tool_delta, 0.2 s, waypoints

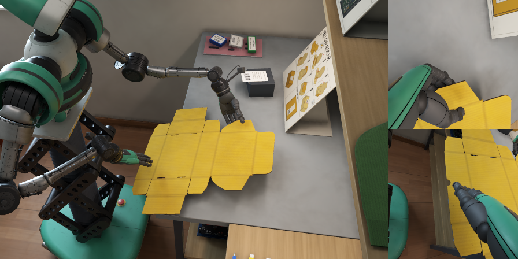R -266 1183 992, -10 99 -10, 68 15 71, 28, tips 55 104 75, 27 141 100, 4 153 102, -18 145 98, -39 121 88. L 182 1113 1186, 36 27 -89, -23 -90 -37, 27, tips 16 -25 124, 21 -67 125, 4 -66 125, -12 -66 122, -28 -68 109. Base. Camera 2000, -1 70 72, 100 1 0

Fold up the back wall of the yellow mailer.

R477541489501503521501t501499500i500502497m501501499r501500500l500502497 L500500500500500500495t499496500i500498500m500505500r500505500l500505500 B500500500
